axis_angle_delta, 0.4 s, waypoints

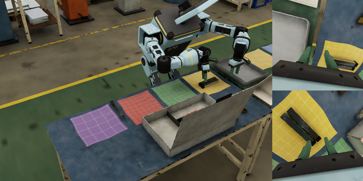R 494 -43 78, 21 0 -98, 85 -49 18, 45. L 571 175 91, 0 0 -100, -1 -100 0, 47. Base. Camera 1695 -1349 1272, -68 41 -61, 52 85 -1

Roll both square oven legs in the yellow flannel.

right position: 4.1 -2.7 -0.4; rotation: 0.14 0.22 -0.97 28.2
left position: 0.5 -3.6 -2.2
base: 0.0 0.0 0.0
